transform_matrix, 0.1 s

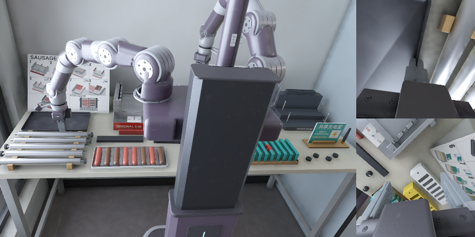R 475 -75 1100, 1 0 -100, 87 -50 1, 94. L 349 592 839, 0 0 -100, -100 -3 0, 3. Base. Camera -726 242 1610, 83 -16 -53, -12 -99 10
right matrix: 0.499 0.867 0.010 0.475 0.867 -0.499 0.000 -0.075 0.005 0.009 -1.000 1.100; gripper: 0.094
left matrix: 0.027 -1.000 -0.003 0.349 -1.000 -0.027 -0.003 0.592 0.003 0.003 -1.000 0.839; gripper: 0.003
base: 0.000 0.000 0.000

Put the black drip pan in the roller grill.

right matrix: 0.499 0.867 0.010 0.475 0.867 -0.499 0.000 -0.074 0.005 0.009 -1.000 1.100
left matrix: 0.029 -1.000 -0.003 0.349 -1.000 -0.029 -0.002 0.591 0.002 0.003 -1.000 0.865; gripper: 0.000
